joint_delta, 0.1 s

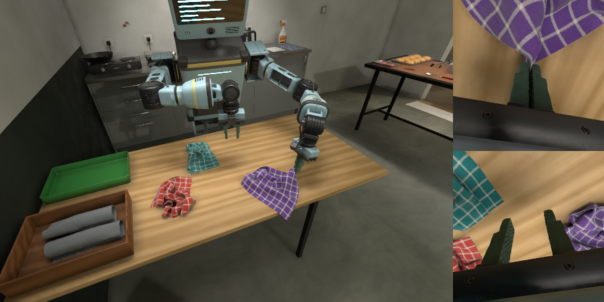R joints 116 12 -89 94 -89 91 -87, 463 10 162, 0 1 -100, 18 98 1, 40. L joints 97 33 -73 63 -98 83 -53, 634 258 58, 2 -17 -98, -98 -18 1, 3. Torso joints 424. Base. Camera 1271 -174 681, -79 15 -59, 22 98 -4

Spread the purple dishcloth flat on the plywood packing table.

R500499500501500500501500 L500502501502501499501500 B472525518
